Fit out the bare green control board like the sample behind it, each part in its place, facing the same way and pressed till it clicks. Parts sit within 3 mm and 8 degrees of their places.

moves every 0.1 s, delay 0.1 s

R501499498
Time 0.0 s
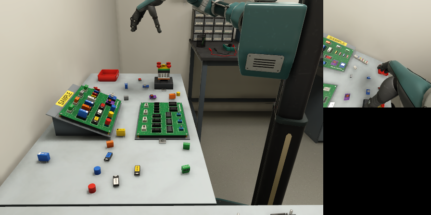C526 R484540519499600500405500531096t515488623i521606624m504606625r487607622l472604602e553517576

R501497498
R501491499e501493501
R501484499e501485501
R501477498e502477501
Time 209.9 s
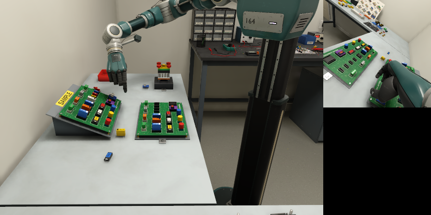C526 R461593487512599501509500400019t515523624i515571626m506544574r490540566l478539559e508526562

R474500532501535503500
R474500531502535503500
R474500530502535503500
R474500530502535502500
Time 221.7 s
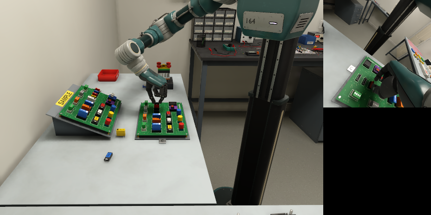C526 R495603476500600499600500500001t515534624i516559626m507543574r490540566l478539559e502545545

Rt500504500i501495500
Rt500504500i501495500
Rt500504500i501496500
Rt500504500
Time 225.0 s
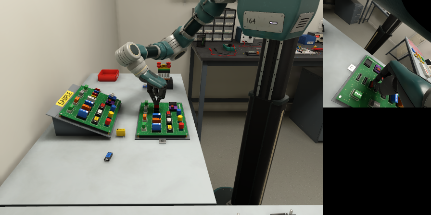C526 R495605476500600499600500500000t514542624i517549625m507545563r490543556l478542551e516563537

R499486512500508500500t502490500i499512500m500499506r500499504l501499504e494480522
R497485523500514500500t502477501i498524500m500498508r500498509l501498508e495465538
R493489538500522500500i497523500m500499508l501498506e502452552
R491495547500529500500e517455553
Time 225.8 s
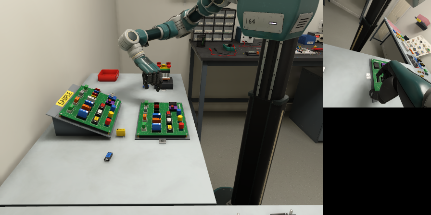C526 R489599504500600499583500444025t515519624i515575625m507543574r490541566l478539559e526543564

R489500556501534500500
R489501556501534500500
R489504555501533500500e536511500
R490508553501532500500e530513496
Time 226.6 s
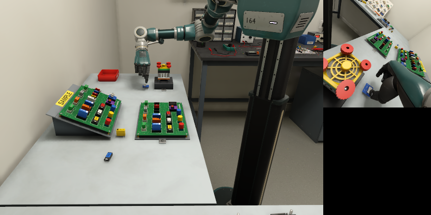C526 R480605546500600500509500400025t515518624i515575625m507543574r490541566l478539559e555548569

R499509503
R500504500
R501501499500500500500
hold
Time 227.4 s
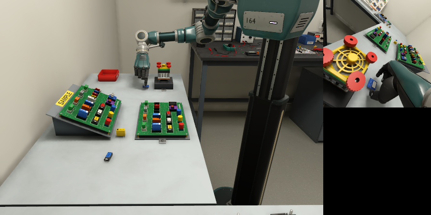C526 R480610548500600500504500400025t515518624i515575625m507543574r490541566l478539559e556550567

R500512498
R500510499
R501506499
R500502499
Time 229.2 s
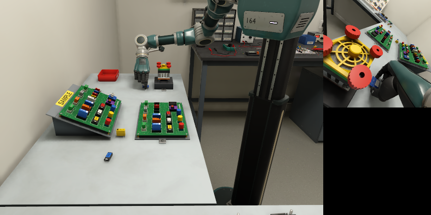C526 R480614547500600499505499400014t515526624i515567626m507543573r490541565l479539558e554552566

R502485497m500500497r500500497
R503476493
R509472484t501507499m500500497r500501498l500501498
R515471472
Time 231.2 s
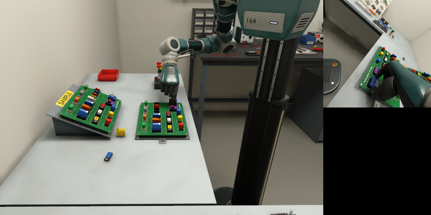C526 R512607488499600500502500400014t515526625i515566626m507543567r490541560l478540554e577561556

hold
hold
hold
R499500499
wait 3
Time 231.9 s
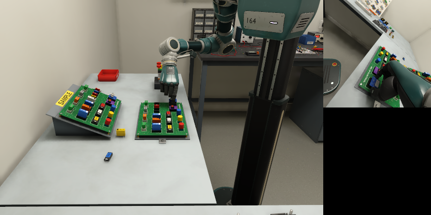C526 R512607487499600500502500400014t515526625i515566626m507543567r490541560l478540554e576561556

R500501500
R500502500
hold
R501502499
R501502499
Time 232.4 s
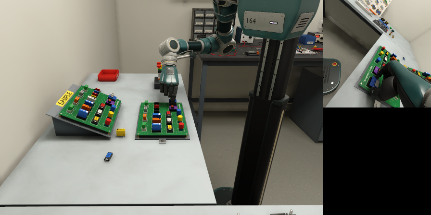C526 R512608488499600500502500400014t515526625i515566626m507543567r490541560l478540554e576561556

R501502499
R500501499500499500500
hold
hold
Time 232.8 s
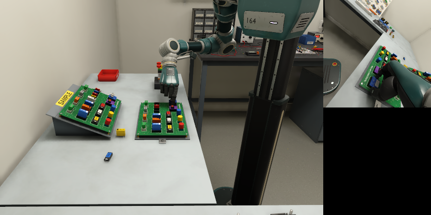C526 R512608488499600500502500400014t515526625i515566626m507543567r490541560l478540554e577561556

hold
Rt500504499i500497499
Rt499500500i500499500
Rt500499500i500501500
Rt500498500i500501500
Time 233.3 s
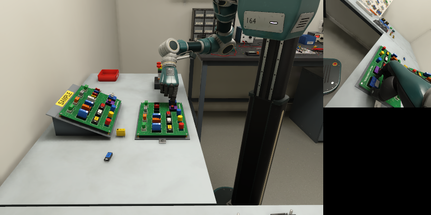C526 R512608488499600500502500400015t515525625i515567626m507543567r490541560l478540554e576561556

Rt500498500i500502500
Rt500497500i500503500
Rt500497500i500505500m500500502r500500502l500500502
Ri500503500m500500505l500500503
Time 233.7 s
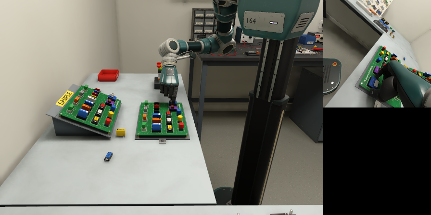C526 R512608488499600500502500400020t515522625i515570626m507543567r490541560l478540554e576561556

Rm500500506r500500502l500500503
Rr500500502
R501498499r500500502l500500502
R501495499m499500502r500500502
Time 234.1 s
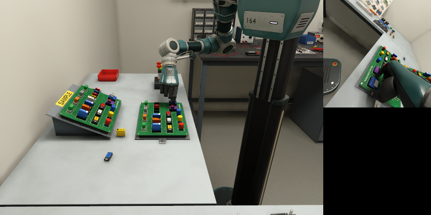C526 R512608488499600500502500400022t515521625i515573626m507543573r490541563l478540557e576561556

R500492499r500500502
R500491499
R500492499m500501500r500499501l501499501
Rr500499501
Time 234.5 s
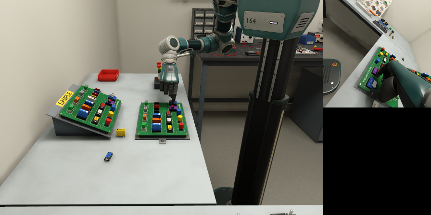C526 R512605488499600500502500400022t515521625i515573626m506543574r490541565l478540558e576560557

R501499499
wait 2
Rt500506500i500493500
hold
Rt500506500i500493500
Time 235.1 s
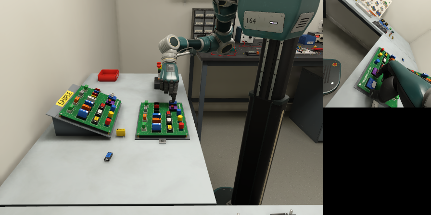C526 R512605488499600500502500400021t515522625i515571626m506544574r490540566l479539559e576560557

Rt500505500i500493500
Rt500505500i500493500
Rt500505500i501493500
Rt500505500i501493500
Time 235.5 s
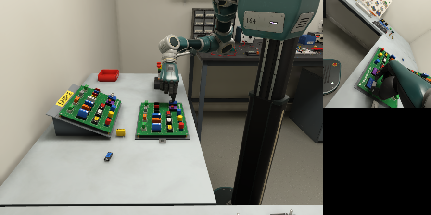C526 R512605488499600500502500400008t515529625i515562626m506544574r490540566l479539559e576560557

Rt500505500i501493500
Rt500505500i501493499
Rt500506500
R500501498t500506499
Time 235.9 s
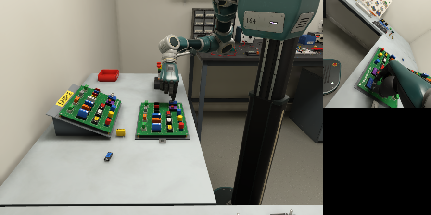C526 R512605488499600500502500400000t515535625i516553626m506544574r490540566l479539559e576560557

R500503497t500506500
R500506497t501507498i501493498
R500508498t501509497i502490497m500500497r500500497l501500497
R500511499t501509496
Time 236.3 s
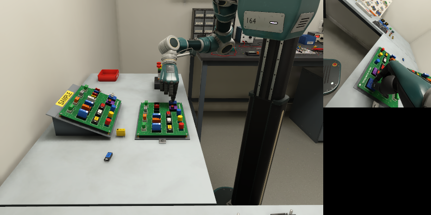C526 R512605487499600500502500400000t515540625i517552626m506544574r490540566l479539559e575561557

R500513499t502518493i503483493m500500497r500500497
R500515499t502524490i503479490m500500497r500500497l500500498
R499517499t502522492i503481491m500500497l500500498
R499518499t503520492i503483492m500500497r500501497l500501498
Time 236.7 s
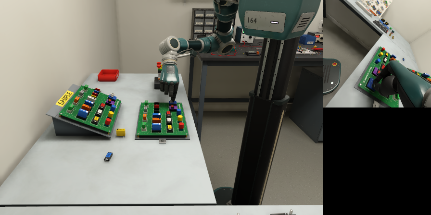C526 R512606487498600500502500400000t514540624i517549625m506544570r490540562l479539556e575561557

Rt504526489i504477488m500500497l500501498
R499516499t504529487i505473486m500500497r500501498
R499511499m500500497r500501498l500501498
R499507498t503520492i503482492m500501498
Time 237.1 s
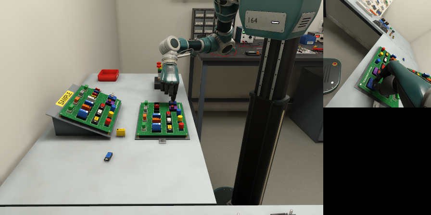C526 R512606487499600501502501400000t514541624i517549625m506544566r490541559l479540553e575561557

R499504498t501510497i501493497m500501500l500501500
R499502499t501510497i501494498m500500503r500500502l501499502
Rt502521493i503484493
Rt504531486i506473485m500499500r499500500l501500500
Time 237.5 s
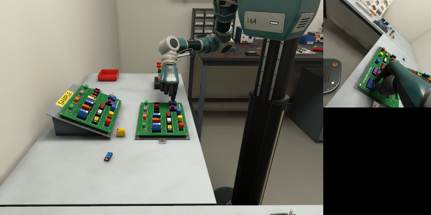C526 R512606487499600501503501400000t515540625i517550625m506545565r490542558l478541553e574561557

Rt502522491i504481491m500500498r499501498l500501499
Rt502519493i503483493
Rt503528487i505474487r500501499l500500499
Rt503526488i505476488m500500499r500501499l500500499
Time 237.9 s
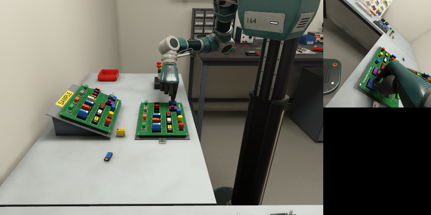C526 R512606487499600500502500400000t515541625i517550625m506544565r490542558l478541553e575560557

Rt500502500i499501501m500500501r500500501l500499501
Rm500499505r500498504l501499504
Rt503526489i504477489m500500503r500499502l501499502
Rt504531485i506470485m500501499r500501499l500501499
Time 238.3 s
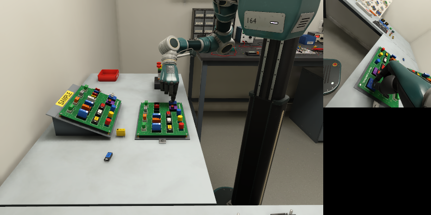C526 R512606487499600500502500400000t515541625i516552626m506544567r490542559l478540554e575560557

R499501499t503528486i505475487m500501497r500500498l500500498
R498496498500501500500t502512493i502490495m500499501r500499501l501500501
R493490499500504500500t501490498i499511500m500499505r500499505l500500503
R484484502500509500500t501480500i498522501m500500506r500499504l500500504e495504497
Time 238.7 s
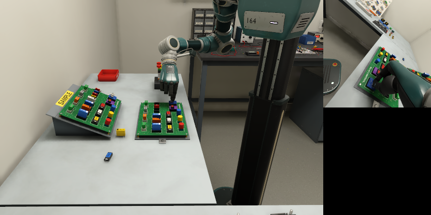C526 R511605487499600500502500400000t513542624i517550625m506544566r490541559l478540554e575560557

R473484506500515500500t500481501m500500506r500500502l500500503e491508494
R459490508500521500500t500488501r500500502e486513490
R449496510500526500500t500497500r500500502l500500501
R444499511500529500500i499501500r500500502
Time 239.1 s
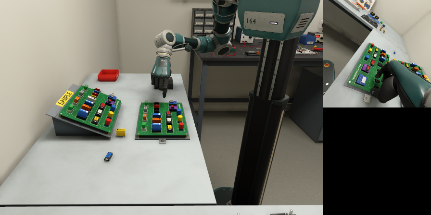C526 R501600490500600500482500402019t514523624i516571626m506543574r490541564l478540558e571563555

R444500512501530500500r500500502l500499501
R445500511501530501500
R445500511501530501500
R444500512500530501500t500501501l501500501e471516476
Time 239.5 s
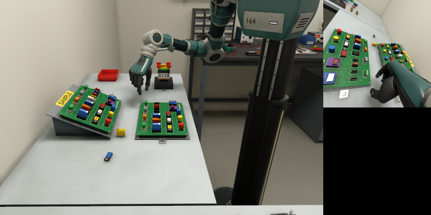C526 R478599495500600500444500417020t514523624i515572626m506543574r490540566l478539559e562570549

R443500512500530501500e468515474
R444500512501530501500e466512473
R445500512501530501500
R445500512501530500500
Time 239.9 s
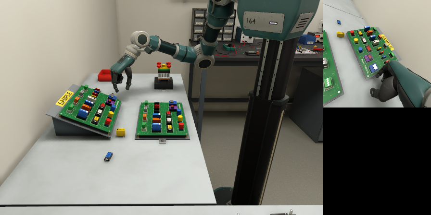C526 R454599500500600500415500448019t515523625i515572626m506543574r490541566l479539560e549575539

R444500511501530500500
R444500511501530501500
R447503511501529501500
R453508510502526501500
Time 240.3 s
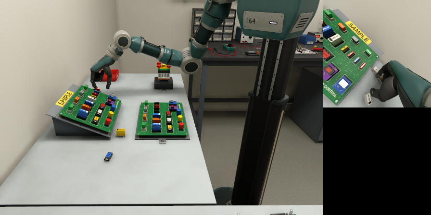C526 R431599505500600499401500487019t515524625i515572626m506543574r490541566l479539560e532577527

R462512508502521501500
R477514505501513501500
R489512503501507501500
hold
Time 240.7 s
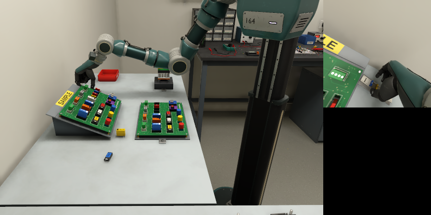C526 R415604509500600500401500517019t515524625i515572626m506543574r490541566l479539560e520575518

hold
hold
hold
hold
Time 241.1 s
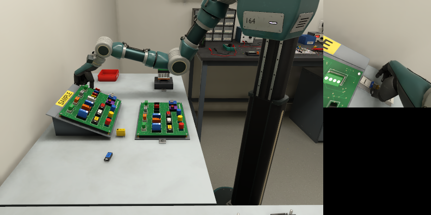C526 R414605509500600501402499519019t515524625i515572626m506543574r490541566l479539560e519575517

R502499500
hold
hold
R502499500
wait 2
R502502500
R502505500
R502507500
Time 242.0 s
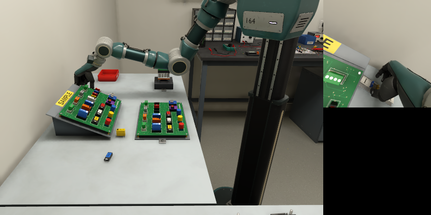C526 R414606509500600501402500519019t515524625i515572626m506543574r490541566l479539560e520575517

R502507500
R502506500
R501504500
R501502500
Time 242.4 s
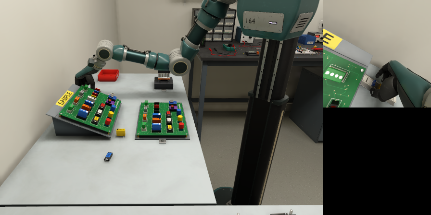C526 R415609510500600501402499519019t515524625i515572626m506543574r490541566l479539560e521575516

hold
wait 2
Rt500505500i500495500
Rt500506500i500494500
Rt500506500i500494500
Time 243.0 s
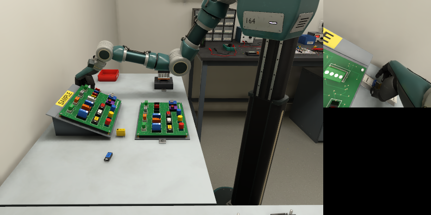C526 R414610510500600501402499519017t515525625i515571626m506543574r490541566l479539560e521575516

Rt500505500i500494500
Rt500505500i500494500
Rt500506500i501494500
Rt501502499
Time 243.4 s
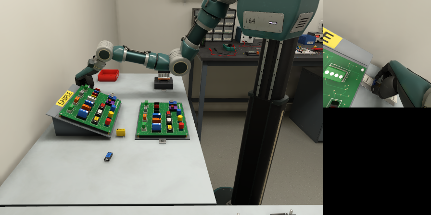C526 R414610510500600501402499519007t515531625i515563627m506543574r490541566l479539560e521575516

Rt501506498i501493498m500500499r500500499l500500499
Rt501510497i502488496m500500497r500500497l500500497
Rt501513496i502486495
R502497499m500500497r500500497l501500497
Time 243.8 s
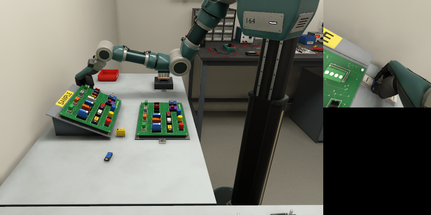C526 R414610510500600501402499519005t515532625i516561626m506544573r490541565l479539559e521575516

R502492499m500500497r500500497
R502485499500499500500i502488496m500500497r500500497l501501498
R504477499500496500500i502487496m500500497r500500497l500500498
R508473498500491500500
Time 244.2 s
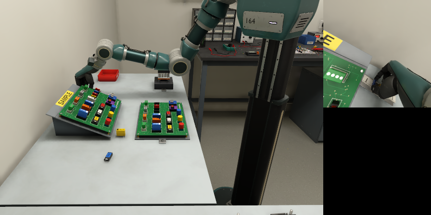C526 R415607509500600501402500519005t515532625i516561626m506544569r490540561l479540555e520575517

R516474496500482500500m500500497r500501497l500500498
R524479493499474500500
R529486491499468500500m500500497r500501498l500501498
R531494490500465500500
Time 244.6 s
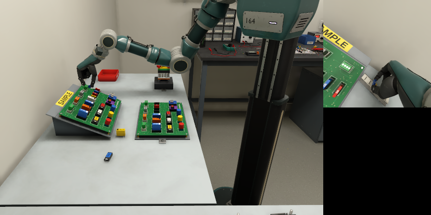C526 R420597508499600501400499496005t515532625i516561626m506544566r490541558l479540553e523574524

R532498490500463500500m500501498r499501498l500501499
R532499490499463499500
R532499490499463499500
R532500489499463500500e505492518
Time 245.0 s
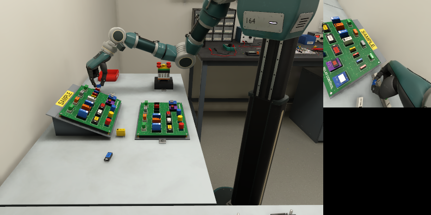C526 R432596503499600501414500448006t515532625i516561626m506545564r490542556l478541551e529572536

R532500489499463500500e502492515
R532500489499463499500e499491513
R532499490500463499500e496490513
R532500490500463500500e495490510
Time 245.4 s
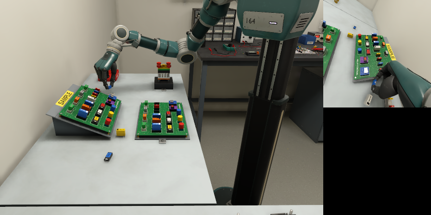C526 R445596499499600501451500413006t515532625i516561626m506545563r490542556l478541551e530568542

R532500490499463500500e493491509
R532500490499463499500e491491507
R532500490500463499500
R532500489500463499500
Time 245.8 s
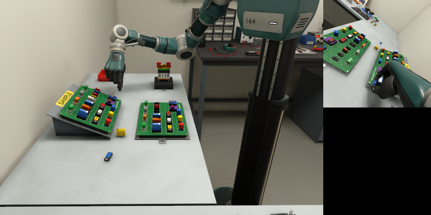C526 R457596495499600500502500400006t515532625i516561626m506545563r490542556l478541551e529565546

R532499489500463499500e487487507
R532499489500463499500e483480511
R532500490500463500500e480472515
R531500490499463500500e477470513
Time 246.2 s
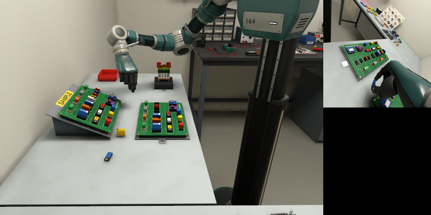C526 R470596490499600500552501414006t515532625i516561626m506545563r490542556l478541551e523559550

R532500490499464499500e476471509
R532500489500464499500e474473504
R532502489500464500500e475477498
R530507490500465500500e479486493
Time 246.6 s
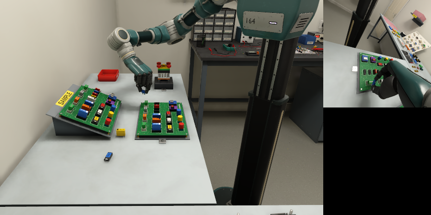C526 R483596486499600500587501451006t515532625i516561626m506545563r490542556l478541551e514547554

R527514491500469499500e486499488
R522518493500475499500e490504488
R515517495499484500500e494503492
R508513498499492500500t503513497m500500499r500501499e497500496
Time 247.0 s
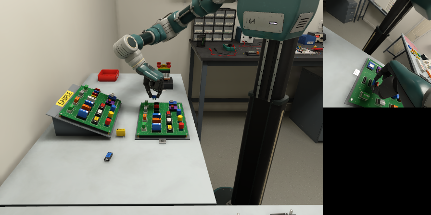C526 R493601482500600500600500494006t515532625i516561626m506545563r490542556l478541551e507545549

Re499499499
hold
hold
R501500498t501513496l500501500
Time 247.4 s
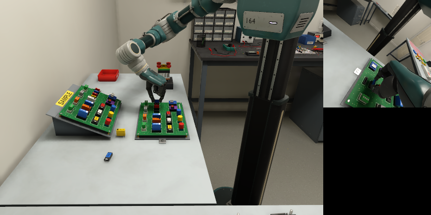C526 R495605482500600500600500501006t516532625i516561626m506545563r490543556l478541551e506545548

R501502498
R501503498
R501503499
R502503500
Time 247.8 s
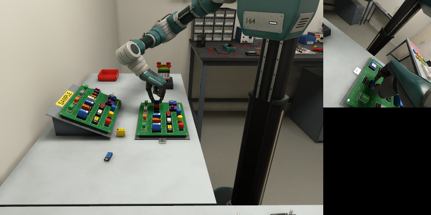C526 R495605481500600499600500501006t517532625i516561626m506545563r490543556l478542551e506546548

R502504501
Rt500513496
hold
hold
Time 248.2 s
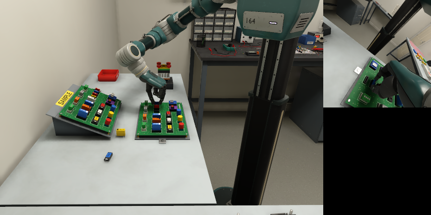C526 R495607482500600499600500501006t516532625i516561626m507545563r490543556l478542551e507546548

Rt500506498i501493498
Rt501500500i500499500
Rt501499500i500501500
Rt501499500i500502500
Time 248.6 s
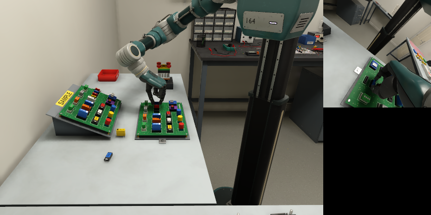C526 R495607482500600499600500501007t516531625i516561626m507545563r490543556l478542551e507546548

Rt500498500i500502500
Rt500498500i500503500
Rt499495499i499505499m500499504r500499504l501498502
Rt499497499i499504499r500499503l500499503
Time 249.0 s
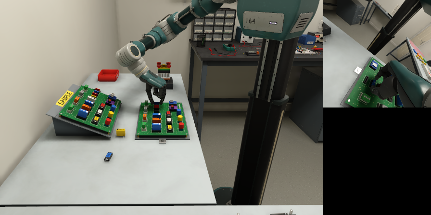C526 R495607482500600499600500501011t516529625i516564626m506545562r490543556l478542551e507546548

Ri499502500m500499508r500498506l501498505
Rm500500505r500499504l500499503
R501498500i500499500m500501504
R501495500m500500502r500500502l500500502
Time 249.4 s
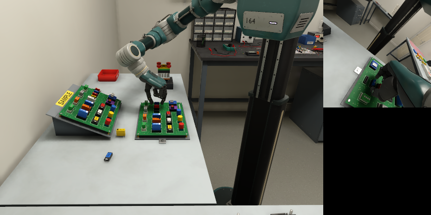C526 R495607482500600499600500501015t515526624i515568626m507543570r490541562l478540556e507546548

R501492499m500500502r500500502
R501490499m500500502r500500502
R502492500m500500502r500500502l501500502
hold
